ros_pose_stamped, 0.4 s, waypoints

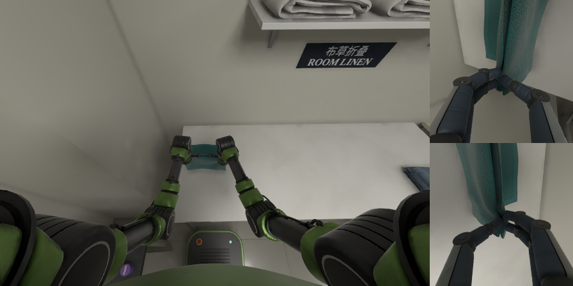R 580 -45 978, 54 1 -84, 84 -3 54, 0, tips 0 -6 141, 12 11 146, -12 10 145. L 585 162 978, 54 1 -84, -84 3 -54, 0, tips 0 6 141, 12 -8 144, -12 -11 146. Base. Head 0 55. Camera 107 0 1802, 57 0 -82, 0 -100 0
right_pose: {position: {x: 0.5796, y: -0.0446, z: 0.9776}, orientation: {x: 0.686, y: 0.670, z: 0.207, w: 0.193}}
right_gripper: {position: 0.0000}
right_thumb: {thumb_x: 0.0000, thumb_y: -0.0055, thumb_z: 0.1410}
right_index: {index_x: 0.0115, index_y: 0.0112, index_z: 0.1456}
right_middle: {middle_x: -0.0115, middle_y: 0.0103, middle_z: 0.1453}
left_pose: {position: {x: 0.5851, y: 0.1617, z: 0.9776}, orientation: {x: -0.670, y: 0.687, z: -0.193, w: 0.204}}
left_gripper: {position: 0.0000}
left_thumb: {thumb_x: 0.0000, thumb_y: 0.0057, thumb_z: 0.1410}
left_index: {index_x: 0.0115, index_y: -0.0084, index_z: 0.1444}
left_middle: {middle_x: -0.0115, middle_y: -0.0111, middle_z: 0.1459}
base: {forward: 0.0000, left: 0.0000, turn_left: 0.000}
head: {pan: 0.001, tilt: 0.958}

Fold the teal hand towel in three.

right_pose: {position: {x: 0.6391, y: -0.0462, z: 1.0135}, orientation: {x: 0.678, y: 0.663, z: 0.231, w: 0.217}}
right_thumb: {thumb_x: 0.0000, thumb_y: 0.0140, thumb_z: 0.1290}
right_index: {index_x: 0.0115, index_y: -0.0088, index_z: 0.1352}
right_middle: {middle_x: -0.0115, middle_y: -0.0095, middle_z: 0.1354}
left_pose: {position: {x: 0.6448, y: 0.1617, z: 1.0135}, orientation: {x: -0.665, y: 0.678, z: -0.214, w: 0.231}}
left_thumb: {thumb_x: 0.0000, thumb_y: -0.0141, thumb_z: 0.1293}
left_index: {index_x: 0.0115, index_y: 0.0098, index_z: 0.1352}
left_middle: {middle_x: -0.0115, middle_y: 0.0096, middle_z: 0.1356}
base: {forward: 0.0001, left: 0.0001, turn_left: 0.000}
head: {pan: -0.002, tilt: 0.958}
